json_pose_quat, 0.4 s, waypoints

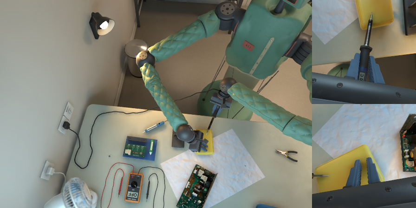R 735 48 57, -21 61 -76, 94 33 0, 14. L 526 -7 110, 32 5 -95, 16 -99 0, 20. Base. Camera 1157 41 1257, -36 -29 -89, -58 82 -3
{"right": {"position": [0.735, 0.048, 0.057], "rotation": [0.281, -0.544, -0.765, -0.200], "gripper": 0.014}, "left": {"position": [0.526, -0.007, 0.110], "rotation": [0.013, -0.983, -0.079, -0.163], "gripper": 0.020}, "base": [0.000, 0.000, 0.000]}

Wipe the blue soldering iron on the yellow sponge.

{"right": {"position": [0.735, 0.048, 0.055], "rotation": [0.280, -0.544, -0.766, -0.199]}, "left": {"position": [0.560, -0.010, 0.121], "rotation": [0.012, -0.984, -0.079, -0.160], "gripper": 0.000}}
